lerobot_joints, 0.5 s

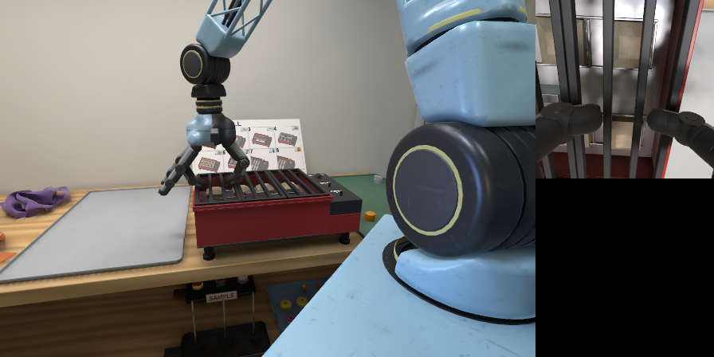R joints 40 20 35 122 -18 44 -42, 571 -96 148, -2 -2 -100, 65 76 -3, 39, tips 0 -32 158, 30 120 162, 0 31 160, -30 122 159. Torso joints 457. Base. Camera 66 360 372, 57 -76 -30, -80 -60 0
{"j1.pos": 39.7, "j2.pos": 19.8, "j3.pos": 34.6, "j4.pos": 121.8, "j5.pos": -18.3, "j6.pos": 43.9, "j7.pos": -42.3, "grip.pos": 26, "thumb_x.pos": 0.0, "thumb_y.pos": -32.0, "thumb_z.pos": 157.9, "index_x.pos": 30.3, "index_y.pos": 119.6, "index_z.pos": 161.6, "middle_x.pos": 0.0, "middle_y.pos": 30.6, "middle_z.pos": 160.0, "ring_x.pos": -30.3, "ring_y.pos": 121.6, "ring_z.pos": 159.4, "t1.pos": 456.7, "forward.pos": 0.0, "left.pos": 0.0, "turn_left.pos": 0.0}

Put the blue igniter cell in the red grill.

{"j1.pos": 41.6, "j2.pos": 17.5, "j3.pos": 35.3, "j4.pos": 121.4, "j5.pos": -16.0, "j6.pos": 46.1, "j7.pos": -44.7, "grip.pos": 18, "thumb_x.pos": 0.0, "thumb_y.pos": -26.0, "thumb_z.pos": 157.9, "index_x.pos": 30.3, "index_y.pos": 125.3, "index_z.pos": 156.4, "middle_x.pos": 0.0, "middle_y.pos": 23.4, "middle_z.pos": 160.0, "ring_x.pos": -30.3, "ring_y.pos": 124.6, "ring_z.pos": 156.4, "t1.pos": 456.8, "forward.pos": 0.0, "left.pos": 0.0, "turn_left.pos": 0.0}
